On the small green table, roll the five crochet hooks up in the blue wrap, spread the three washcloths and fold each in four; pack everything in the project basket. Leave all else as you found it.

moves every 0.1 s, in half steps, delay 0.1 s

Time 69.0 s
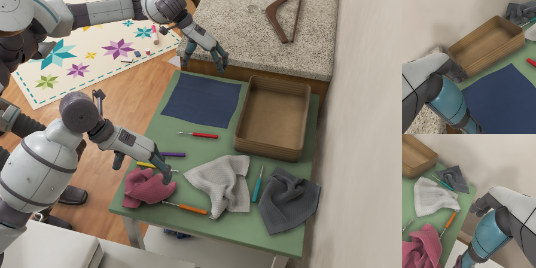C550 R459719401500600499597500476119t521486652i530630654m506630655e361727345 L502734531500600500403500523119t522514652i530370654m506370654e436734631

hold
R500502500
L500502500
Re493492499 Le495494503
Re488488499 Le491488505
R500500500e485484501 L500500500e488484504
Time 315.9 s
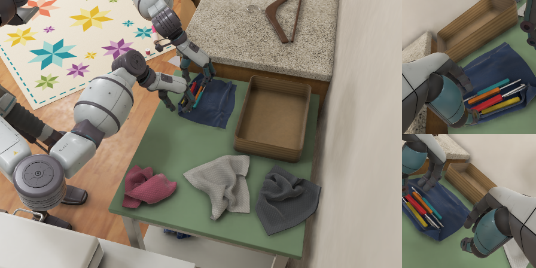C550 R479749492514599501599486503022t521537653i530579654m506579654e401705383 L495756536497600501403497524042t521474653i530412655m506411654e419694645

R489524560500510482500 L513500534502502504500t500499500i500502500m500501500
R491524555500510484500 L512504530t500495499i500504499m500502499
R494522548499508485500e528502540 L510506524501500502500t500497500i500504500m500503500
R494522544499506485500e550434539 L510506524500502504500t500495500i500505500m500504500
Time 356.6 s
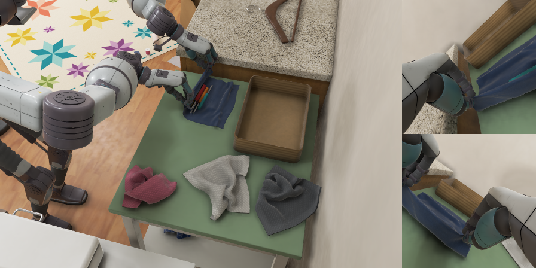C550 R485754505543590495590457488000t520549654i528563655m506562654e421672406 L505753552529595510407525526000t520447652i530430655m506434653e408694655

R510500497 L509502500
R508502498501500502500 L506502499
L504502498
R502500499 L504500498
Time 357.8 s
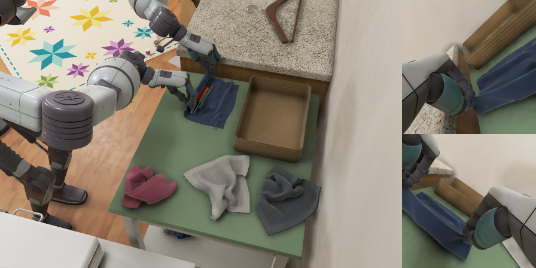C550 R488754504541591495590459488000t520549654i528563655m506562654e421672405 L507753552529595510407525526000t520447652i530430655m506434653e409695653

hold
hold
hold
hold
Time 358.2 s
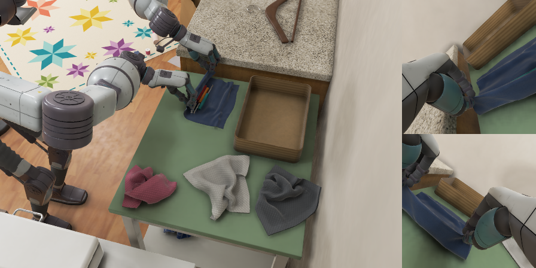C550 R488754504541591495590459488000t520549654i528563655m506562654e421672405 L507753552529595510407525526000t520447652i530430655m506434653e409695653

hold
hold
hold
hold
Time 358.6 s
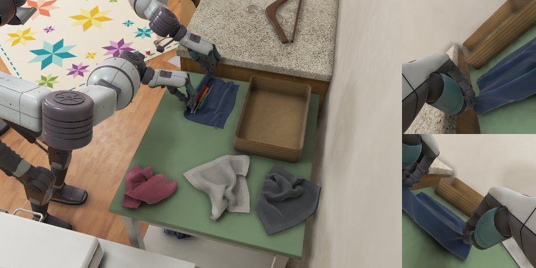C550 R488754504541591495590459488000t520549654i528563655m506562654e421672405 L507753552529595510407525526000t520447652i530430655m506434653e409695653

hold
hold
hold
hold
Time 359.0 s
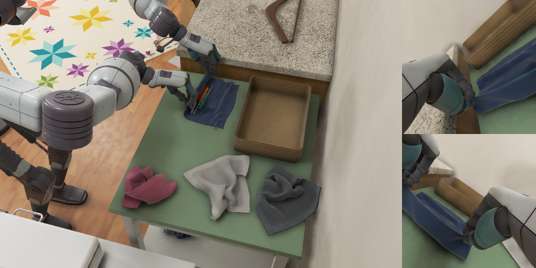C550 R488754504541591495590459488000t520549654i528563655m506562654e421672405 L507753552529595510407525526000t520447652i530430655m506434653e409695653

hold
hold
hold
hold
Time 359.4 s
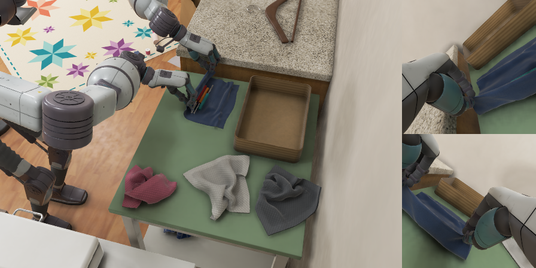C550 R488754504541591495590459488000t520549654i528563655m506562654e421672405 L507753552529595510407525526000t520447652i530430655m506434653e409695653

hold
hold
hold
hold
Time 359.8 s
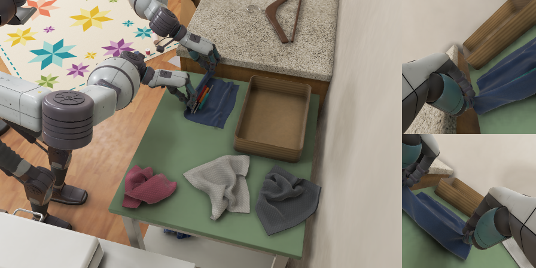C550 R488754504541591495590459488000t520549654i528563655m506562654e421672405 L507753552529595510407525526000t520447652i530430655m506434653e409695653

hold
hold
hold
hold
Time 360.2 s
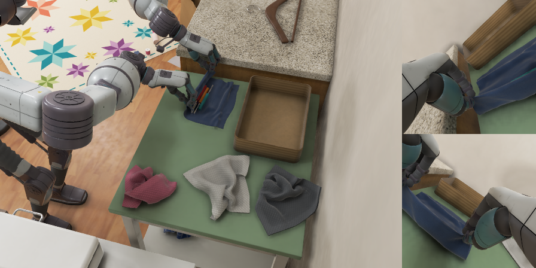C550 R488754504541591495590459488000t520549654i528563655m506562654e421672405 L507753552529595510407525526000t520447652i530430655m506434653e409695653

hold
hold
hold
R503500501 L501502502499500498500
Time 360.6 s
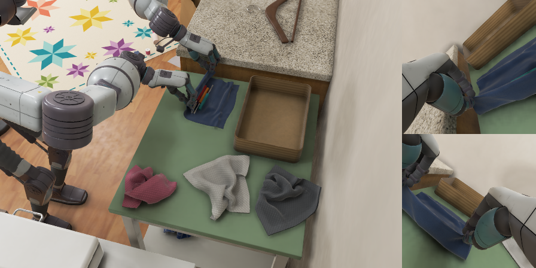C550 R488754504541591495590459488000t520549654i528563655m506562654e421672405 L507753552529595510407525526000t520447652i530430655m506434653e409695653

R504502500 L503502501498500496500
R506502499499500498500 L504502500499500494500
R507504496499500494500 L506504499498500492500
R508506498499500494500e506488511 L508506498496500488500
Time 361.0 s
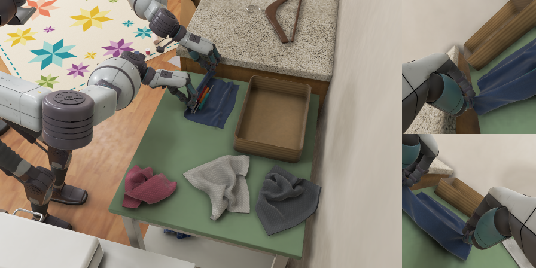C550 R489754504541591495590458488000t520549654i528563655m506562654e421672406 L508753552531595509407528525000t520447652i530430655m506434653e409695654

R510506497499500494500e510470522 L509506500497500486500e495504503
R512504498498500492500e512452527 L509506500497500486500
R512506496498500492500e513450538 L511506499495500487500
R509508495499500494500e514448543 L509510500496500488500t502492497i500509497m500502499
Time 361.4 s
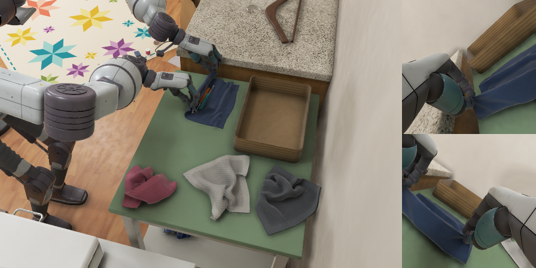C550 R491755503546588494588453489000t520549654i528563655m506562654e423667409 L510754552540591507410537525000t520447652i530430655m506434653e408697654

R511506494499500494500e512448544 L509508500497500486500t502493498i500508497m500501500
R509510495497500495500e511456542 L508512498498500488500t502492497i500509497m500501499
R510508497497502495500e511460546 L511510499496500488500t502493498i499508497m500501500
R509512495498502496500e509466543 L509514500497500490500
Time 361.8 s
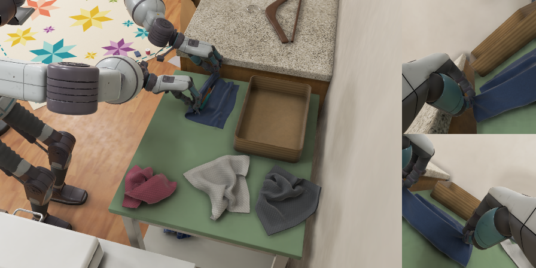C550 R493757503551586494585449489000t520549654i528563655m506562654e426656418 L512756551548588505414545524000t521446652i530430655m506435653e407699654

R510508497500500496500e508466545 L509512500497500490500
R508508498500500496500e507472544 L507510496497500490500
R505506497498500496500e505478536 L505510497497500490500
R504504498498500496500e503484523 L504508498
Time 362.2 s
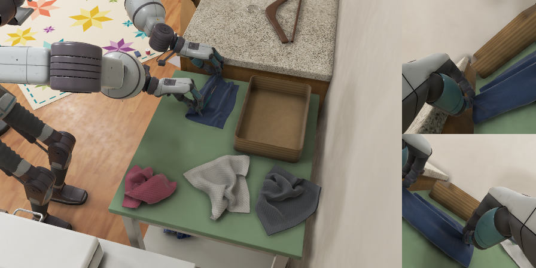C550 R495759502554584493583446489000t520549654i528563655m506562654e427650427 L514758551554584503417552523000t520446652i530430655m506435653e406702653

R504504498e502494512 L504506500498500496500
R502502499e501498506
Re500496504
hold
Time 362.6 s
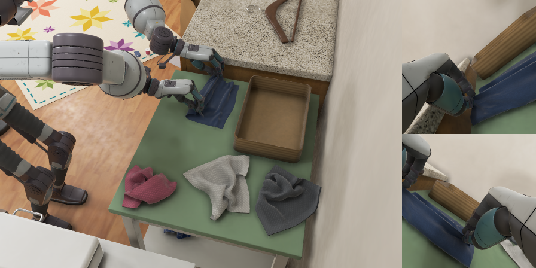C550 R496760502555583493583444490000t520549654i528563655m506562654e428648430 L515760551556583502419555522000t520446652i530430655m506435653e406704653

hold
hold
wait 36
L498500501
R498502501 L498502501
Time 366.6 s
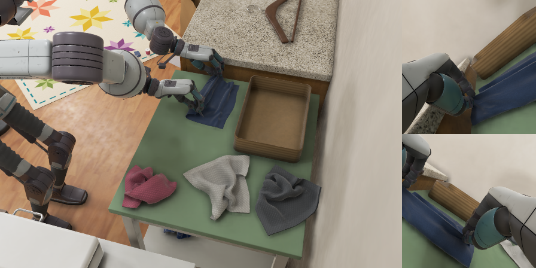C550 R496759502555583493583444489000t520549654i528563655m506562654e428647431 L515759551556583502419555522000t520446652i530430655m506435653e406704653

R496502502t505531487m500492496 L498504501
Rt504522491i501487494m500497498 Lt502498499i500505498m500498500
Rt502505497i502502498m500507500 Lt501507501i500499500m500493501
Rt501492500i501510500m500513501 Lt501513502i500495500m500490501
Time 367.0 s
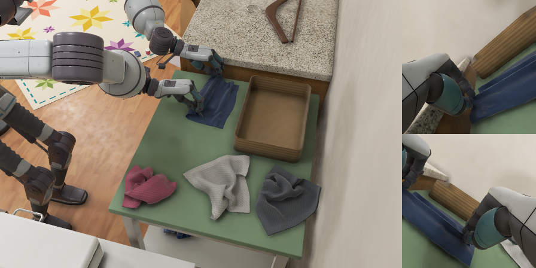C550 R495760502555583493583444489000t520549654i528563655m505562654e428648431 L515760551556583502419555522000t520446652i530430655m506434653e406704653

Rt501489500i500512500m500513501 Lt501513502i500493500m500491501
R503500501t501487501i500511500 Li500495500
Rt500495500i500505500m500503500 Lt500503500
R500500500i500501500
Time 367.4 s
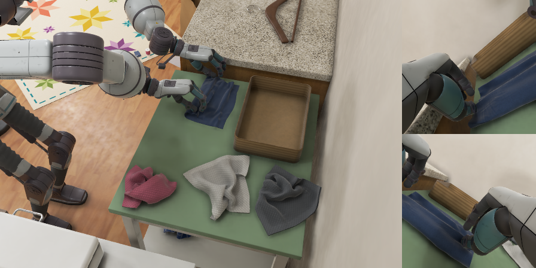C550 R496760502555583493583444490013t521542653i530574655m506575654e428648431 L515760551556583502419555522014t521459654i530425654m506425655e406704653

Rt500501500i500499500m500499500
R502500499 L502500499
Ri500499500 L504498498
R502498499
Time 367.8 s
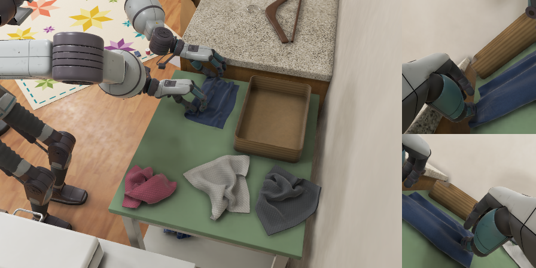C550 R496760502555583493582444490017t521539653i530577654m506576654e428648431 L515760551556583502419555522016t521460653i530424654m506423655e406704653

R502498499
hold
hold
hold
R502498499501500502500t500497500i500503500m500503500e498504488 L502496499501500502500t500501500i500499500m500499500
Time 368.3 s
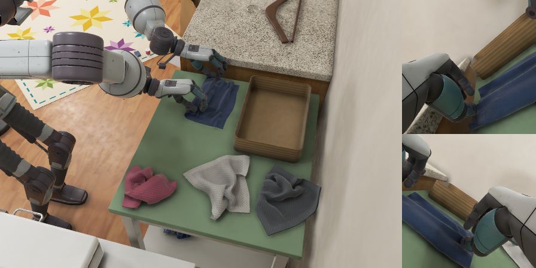C550 R496759502555583493583444490016t521539653i530576654m506576654e428647431 L515760550556583502419555522016t521460653i530424654m506423655e406704653

R504492498500500504500e496508480 L504492498502500504500
R505486497502500508500t500498500e493500470 L506482494502500508500e505498497
R508480498503500514500t500499500m500502500e489494463 L509476491503502514500t500499500i500501500m500501500e517480493
R515474494502500517500t500498500i500502500m500503500e486496453 L514474488502502517500t500499500e514478497
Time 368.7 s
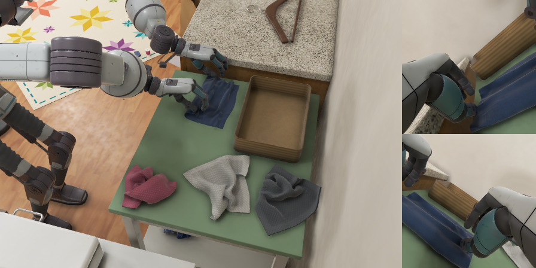C550 R497758502552585493584447489022t521537653i530579654m506579654e427648427 L516758550554584503418552522018t521461653i530423654m506423655e407704653

R519478492503500519500i500502500m500502500e484508449 L518476486503502519500e527474488
R523486492504500520500e487518450 L517486484502502521500e528480485
R523496492504502520500e488528456 L519490485500504521500e527484483
R528494492504502520500e491532462 L519496485498504522500
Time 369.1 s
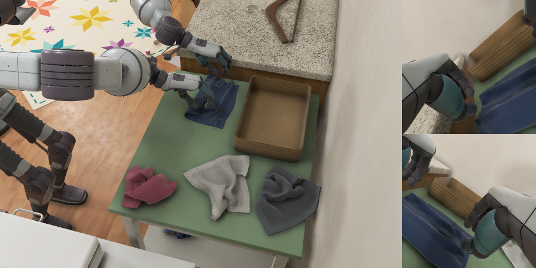C550 R500754500540591494591460488025t521535653i530581655m506581654e424649417 L519754547542591504412540525016t521460653i530424654m506424655e412699650

R528500492504502520500e493530470 L520498487498504522500
R531498490503502519500e496516484 L521498484498504522500
R531498490503502519500e500500500 L521498484499504519500
R528504492504502520500 L520502487499504519500
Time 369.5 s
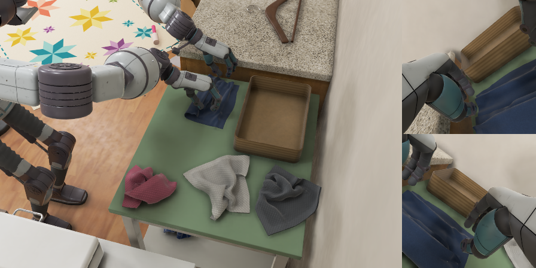C550 R505754498526597496595474485026t521535653i530581655m506581654e423655412 L522753544528596501407526527016t521460653i530424654m506424655e418696646

R528504494504502520500 L521504489498504522500
R528510492505502518500 L522510486498504522500
R529516491504502516500 L524516485500504521500
R525522491503502514500 L520522487502502517500
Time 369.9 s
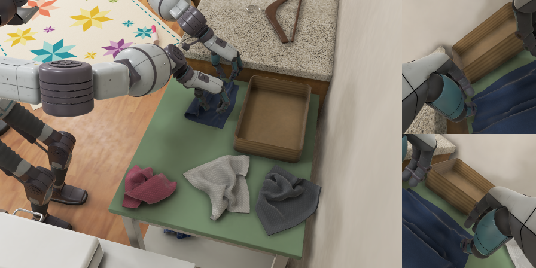C550 R510755497513599498598487483026t521535653i530581655m506581654e424654413 L525754541515599500405514529016t521460653i530424654m506424655e424695640

R521520493502502512500 L518520491501502515500
R514514497501502511500 L513514495501502511500
R508506498501500506500 L507508496501500506500
R503502501 L502504499
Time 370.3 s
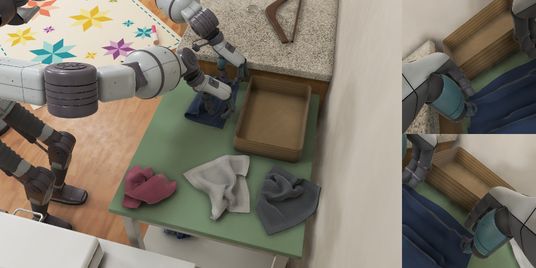C550 R515760495501600500598499482026t521535653i530581655m506581654e425657416 L529759539501600500405501532016t521460653i530424654m506424655e429696634

L500502500
R500500500
hold
Rt500498500i500502500m500502500 Lt500502500i500498500m500498500
R500502500 L500502500t500503500i500497500m500497500
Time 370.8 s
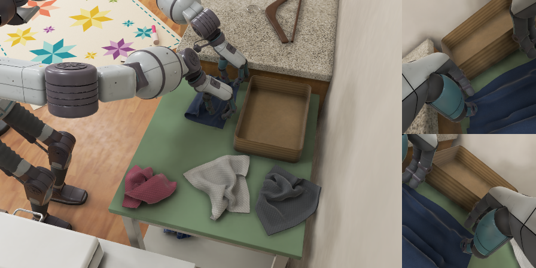C550 R515760495500600500598500482026t521535653i530581655m506581654e425658416 L530760539500600501405500531016t521460653i530424654m506424655e429696634

R500504500 L500504500
R500508500 L500506500
R500510500 L500510500498502501500
R500514500 L502514499
